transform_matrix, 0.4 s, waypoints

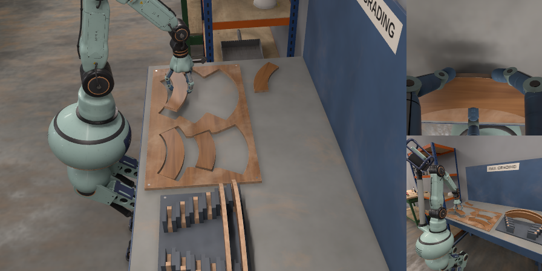R 286 74 57, 0 0 -100, -46 -89 0, 66, tips 0 -38 146, 31 19 145, -43 23 147. Base. Camera 353 -1494 1115, 0 76 -65, 100 -4 -5
matrix: 0.887 -0.462 0.005 0.286 -0.462 -0.887 0.001 0.074 0.004 -0.003 -1.000 0.057; gripper: 0.066; thumb: 0.000 -0.038 0.146; index: 0.031 0.019 0.145; middle: -0.043 0.023 0.147
base: 0.000 0.000 0.000

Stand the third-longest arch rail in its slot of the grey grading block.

matrix: 0.867 -0.485 0.116 0.312 -0.493 -0.869 0.051 -0.065 0.076 -0.101 -0.992 0.117; gripper: 0.052; thumb: -0.001 -0.031 0.144; index: 0.022 0.021 0.143; middle: -0.023 0.011 0.142
